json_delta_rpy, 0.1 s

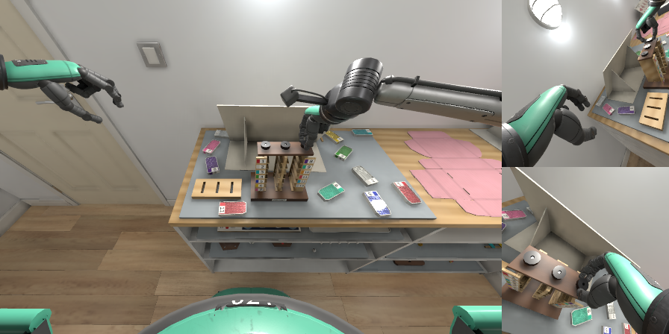R 475 -157 231, 0 1 -100, 100 -6 0, 19, tips 14 29 124, 24 62 125, 6 64 125, -10 41 57, -22 41 51. L 466 342 337, 26 -22 -94, -71 61 -34, 42, tips 15 -18 125, 24 -76 126, 6 -76 125, -10 -40 66, -21 -39 60. Base. Head 0 45. Camera 101 0 536, 67 0 -74, 0 -100 0

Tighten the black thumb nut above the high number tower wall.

{"right": {"position": {"x": -0.6, "y": 0.4, "z": 0.3}, "rotation": {"roll": -0.1, "pitch": -0.2, "yaw": -5.3}, "grip": 0.04, "thumb": {"thumb_x": -0.8, "thumb_y": -4.3, "thumb_z": 1.4}, "index": {"index_x": 0.6, "index_y": 2.9, "index_z": 0.9}, "middle": {"middle_x": -0.6, "middle_y": 2.5, "middle_z": 0.8}, "little": {"little_x": -0.2, "little_y": -0.4, "little_z": 1.0}}}
